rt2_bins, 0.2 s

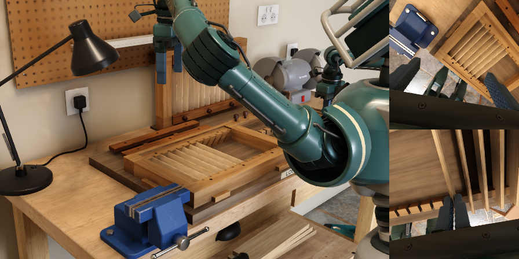R 362 -343 101, 0 0 -100, 0 -100 0, 5. L 420 317 347, 0 0 -100, 50 -87 0, 110. Base. Camera -411 1038 621, 67 -65 -36, -69 -72 2

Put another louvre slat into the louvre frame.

0 129 145 151 139 127 128 255 128 128 128 128 128 128 0 128 128 128
